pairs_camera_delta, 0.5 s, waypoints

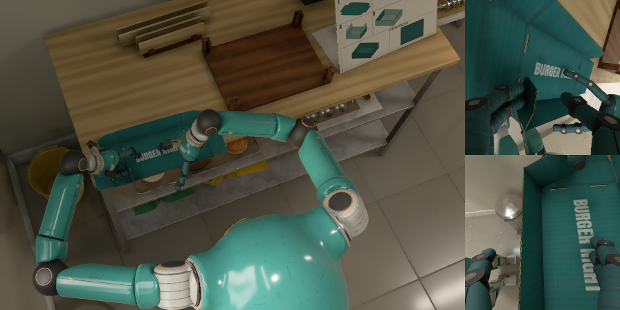R -191 35 1758, -53 55 64, -36 -83 42, 126, tips 0 -75 145, 12 74 147, -12 74 146. L -311 25 1714, 48 1 88, 68 -63 -37, 50, tips 0 34 146, 12 -33 146, -12 -33 147. Base. Camera 1642, 7 -42 -90

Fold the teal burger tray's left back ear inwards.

R: position x=+1 y=+8 z=+7 rotation rx=-2.4 ry=+1.1 rz=-0.8 grip=-9 thumb thumb_x=+0 thumb_y=+0 thumb_z=+0 index index_x=+0 index_y=+0 index_z=+0 middle middle_x=+0 middle_y=-23 middle_z=+6 | L: position x=-57 y=-62 z=-9 rotation rx=-0.1 ry=+0.0 rz=+0.0 grip=-1 thumb thumb_x=+0 thumb_y=+0 thumb_z=+0 index index_x=+0 index_y=+1 index_z=+0 middle middle_x=+0 middle_y=+0 middle_z=+0 | base forward=+0 left=+0 turn_left=+0.0
